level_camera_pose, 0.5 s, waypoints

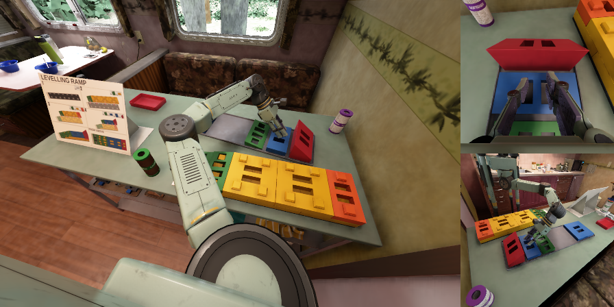R 241 477 537, 62 74 -25, -37 0 -93, 32. Base. Head 14 50. Camera 546, 0 77 64, 100 0 0
R560619384562574475463500407032 B500500500 E500500

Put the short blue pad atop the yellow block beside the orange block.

R560628384562574475463500407032
